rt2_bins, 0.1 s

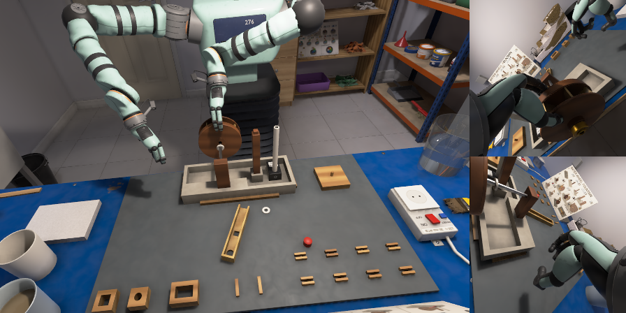R 500 -300 150, 0 0 -100, 82 57 0, 21, tips 13 16 91, 14 62 91, 5 37 62. L 399 -111 193, 7 0 -100, -100 1 -7, 45, tips 13 -10 104, 18 -67 105, 4 -68 105. Base. Camera 1095 -73 650, -75 1 -66, 7 99 -7

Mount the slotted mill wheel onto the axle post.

0 128 128 128 128 128 128 188 128 128 128 128 128 128 128 128 128 130 128 128 128 128 128 160 128 128 128 128 128 128 128 128 128 128 128 128
